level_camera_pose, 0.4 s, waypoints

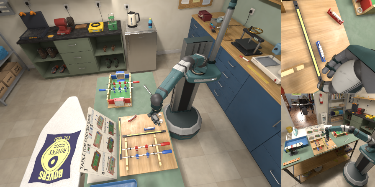R 82 901 527, 38 80 -46, -45 59 67, 18, tips 15 31 124, 21 64 125, 5 63 125. Base. Camera 1053, -3 74 68, 100 4 0
R521725382538580454455559567018t500500500i500500500m500500500 B500500500

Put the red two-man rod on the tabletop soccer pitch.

R520725382537580454455559567018m500499500 B559500499
